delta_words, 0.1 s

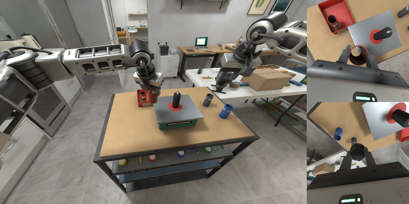R 317 221 415, 7 93 36, -99 1 14, 36. L 1 277 409, 20 90 39, 89 0 -45, 43. Base. Head 11 40. Camera 513, 0 64 77, 100 0 0

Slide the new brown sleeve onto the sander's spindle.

R right 0 close 3 L right 40 up 32 away 11 cw 5 tipright 1 close 5
